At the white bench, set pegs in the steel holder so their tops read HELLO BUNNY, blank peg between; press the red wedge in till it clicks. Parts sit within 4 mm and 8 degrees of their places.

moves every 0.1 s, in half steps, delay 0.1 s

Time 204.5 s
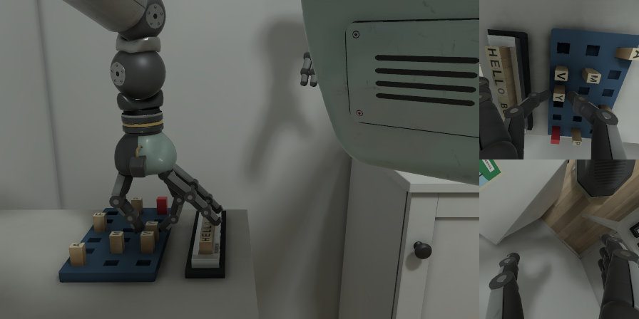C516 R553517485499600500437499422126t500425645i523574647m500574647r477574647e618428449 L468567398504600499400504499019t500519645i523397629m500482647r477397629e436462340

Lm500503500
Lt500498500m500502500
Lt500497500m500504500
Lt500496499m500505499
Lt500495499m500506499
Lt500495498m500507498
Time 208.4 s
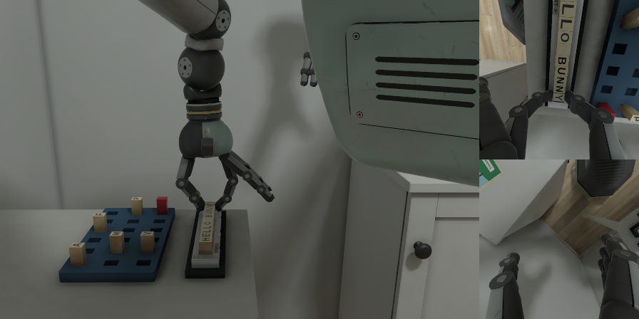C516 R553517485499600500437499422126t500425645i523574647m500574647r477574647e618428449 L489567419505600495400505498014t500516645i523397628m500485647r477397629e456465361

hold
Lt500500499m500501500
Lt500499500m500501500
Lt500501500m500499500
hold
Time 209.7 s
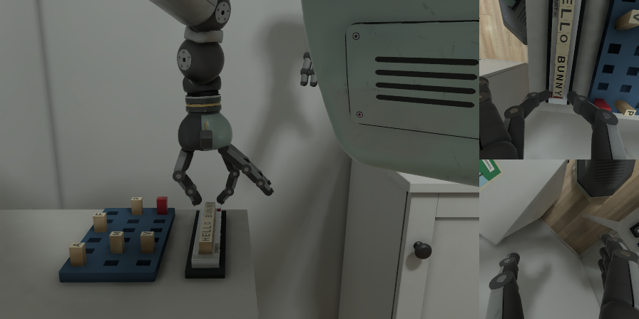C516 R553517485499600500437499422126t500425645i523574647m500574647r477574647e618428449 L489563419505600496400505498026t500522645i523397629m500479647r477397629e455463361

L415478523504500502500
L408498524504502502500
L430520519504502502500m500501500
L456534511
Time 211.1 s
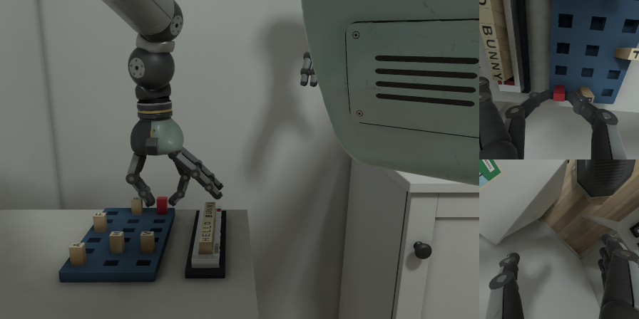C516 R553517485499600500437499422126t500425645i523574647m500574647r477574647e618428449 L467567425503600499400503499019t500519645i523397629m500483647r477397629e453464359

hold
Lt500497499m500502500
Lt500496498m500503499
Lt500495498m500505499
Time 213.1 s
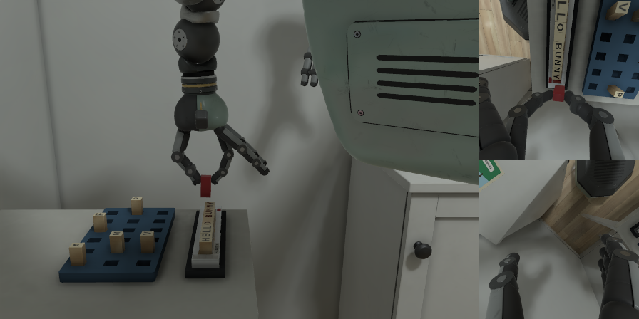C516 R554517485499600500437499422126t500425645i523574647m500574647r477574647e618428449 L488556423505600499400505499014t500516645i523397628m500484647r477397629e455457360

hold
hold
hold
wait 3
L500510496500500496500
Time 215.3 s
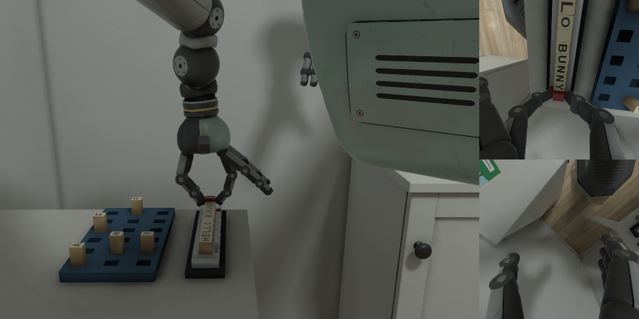C516 R553517485499600500437499422126t500425645i523574647m500574647r477574647e618428449 L489566423509600499400509499016t500517645i523397628m500483647r477397629e455464361

Lt500502500m500499500
Lt500505500m500496500
L501496498t500504500
L501484498
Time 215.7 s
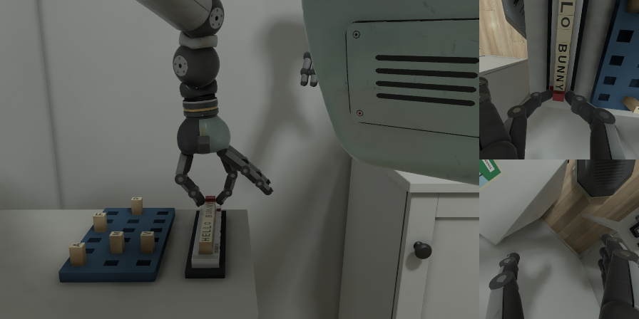C516 R553517485499600500437499422126t500425645i523574647m500574647r477574647e618428449 L489565423509600499400509499021t500520645i523397628m500481647r477397629e455464361

L502474496i500501501
L508472497m500500499
L516478499
L525488498
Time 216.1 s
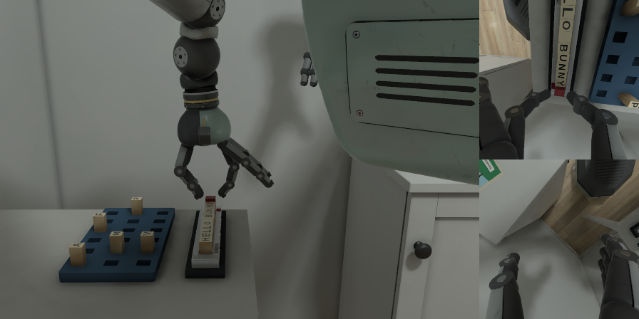C516 R553517485499600500437500422126t500425645i523574647m500574647r477574647e618428449 L490561423509600499400509499025t500522645i523397629m500479647r477397629e455462361

L529496498
L521502498
L508504497
L499506497
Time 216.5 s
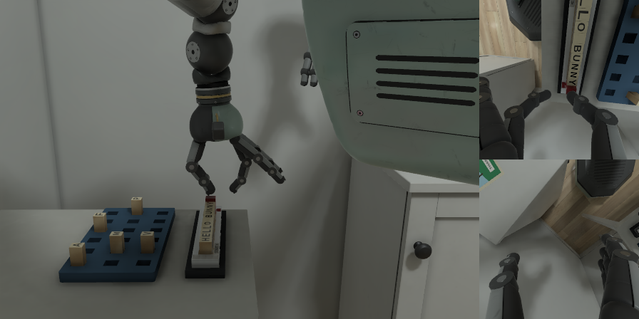C516 R553517485499600500437499422126t500425645i523574647m500574647r477574647e618428449 L495560423509600499400509499025t500522645i523398629m500479646r477397629e457462362

L499506497
L499510497
L502516496t500501500
L502522496
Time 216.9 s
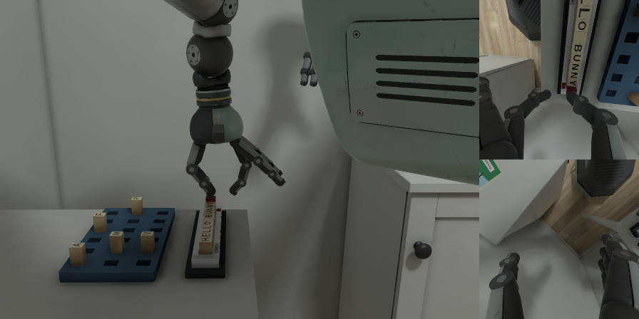C516 R553517485499600500437500422126t500425645i523574647m500574647r477574647e617428449 L494561423508600499400508499024t500520644i523398629m500479646r477397629e457462362

L503528497t500503501
L503530497t500504502
L506534496t500506503
L508534497t500507504
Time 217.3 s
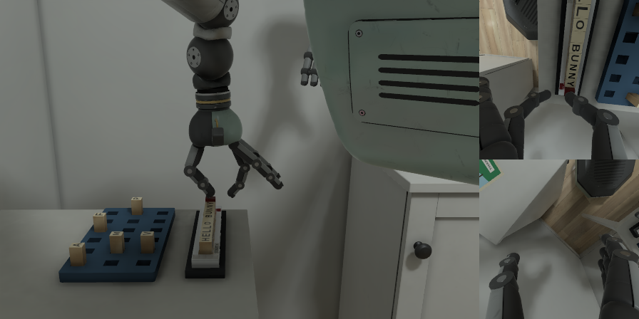C516 R553517484499600500437500422126t500425645i523574647m500574647r477574647e617428450 L493562423506600500400506498021t500517641i523398629m500479646r477397629e458463363

Lt500509505
Lt500510506
Lt500511507
Lt500513507
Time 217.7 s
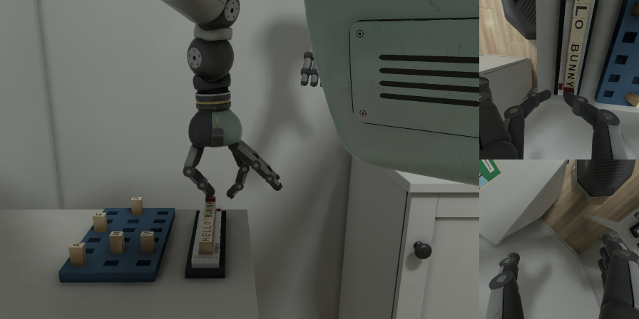C516 R554517484499600500437500422126t500425645i523574647m500574647r477574647e617428450 L493563423506600500400506498020t500517641i523398629m500479646r477397629e458463363

Lt500514508
L511532496t500518507m500497500
L508524497t500523507m500494500
L508510497t500529505m500491500
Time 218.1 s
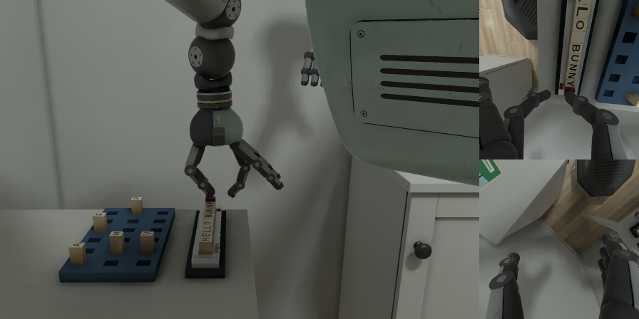C516 R554517484499600500437500422126t500425645i523574647m500574647r477574647e617428450 L494562423506600500400506498024t500519643i523398629m500478646r477397629e458463363

L503486497500502496500t500530504m500492500
L496458498500500500500t500529502e499468493
L486428498t500512500e501448489
L473414497501500503500t500492498e500444487
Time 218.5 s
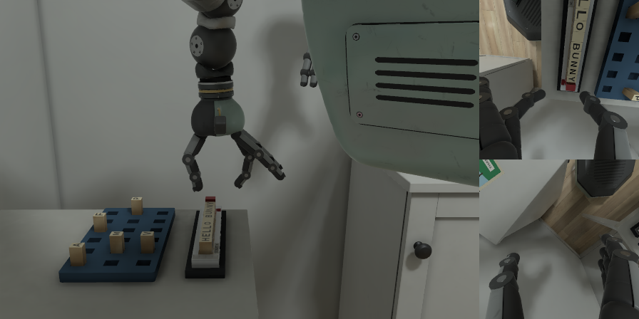C516 R553517485500600500437499422126t500425645i523574647m500574647r477574647e617428449 L493554424506600499400506499061t500548647i523398629m500470647r477397629e458457362

L450422504500500504500t500486498e503440484
L432442509500500504500t500486498e508448488
L428458513500500504500e507462490
L438466511500500504500
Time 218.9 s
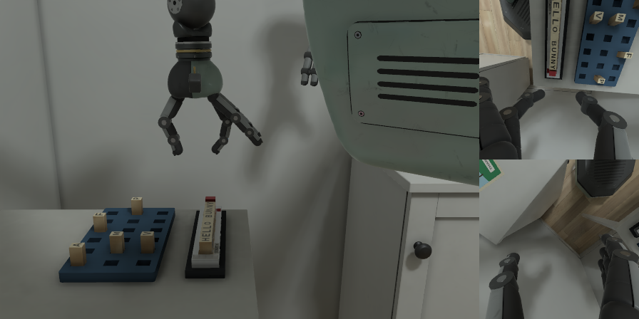C516 R553517485499600500437499422126t500425645i523574647m500574647r477574647e617428449 L481540426503600499400503499048t500534646i523398629m500469647r477397629e458445358

L454474505500500504500
L471482500
L487492499
hold
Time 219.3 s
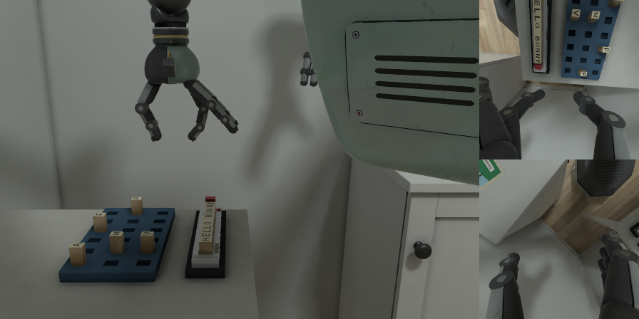C516 R553517485499600500437500422126t500425645i523574647m500574647r477574647e618428449 L473536427501600499400501499046t500533645i523398629m500469647r477397629e458443357

hold
hold
hold
hold
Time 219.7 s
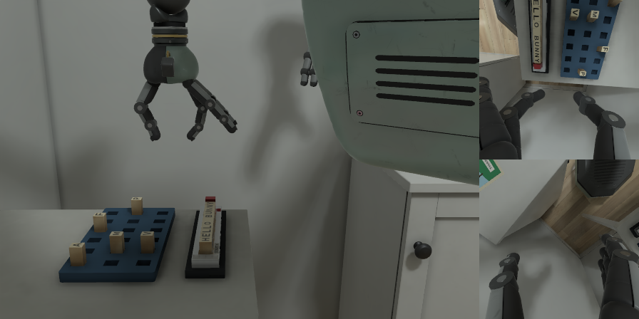C516 R553517485499600500437499422126t500425645i523574647m500574647r477574647e618428449 L473537427501600499400501499046t500533645i523398629m500469647r477397629e458443357

hold
hold
hold
hold
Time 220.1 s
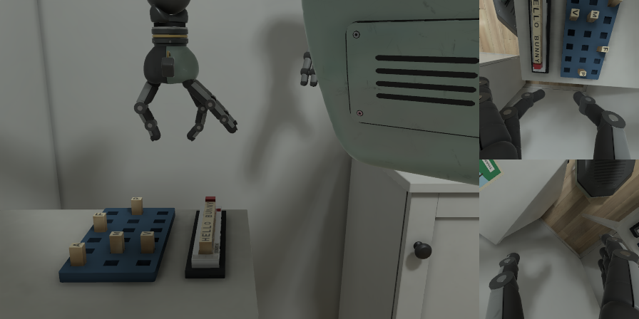C516 R553517485499600500437499422126t500425645i523574647m500574647r477574647e618428449 L473537427501600499400501499046t500533645i523398629m500469647r477397629e458443357

hold
hold
hold
hold
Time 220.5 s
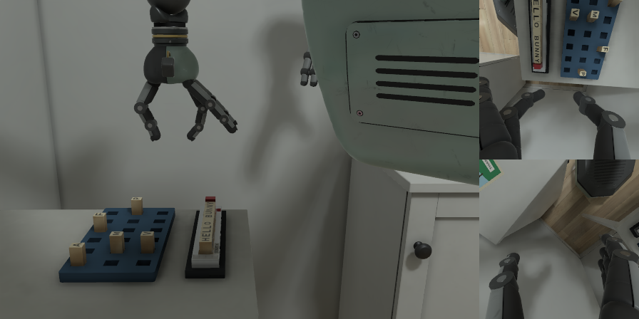C516 R553517485499600500437499422126t500425645i523574647m500574647r477574647e618428449 L473537427501600499400501499046t500533645i523398629m500469647r477397629e458443357

done
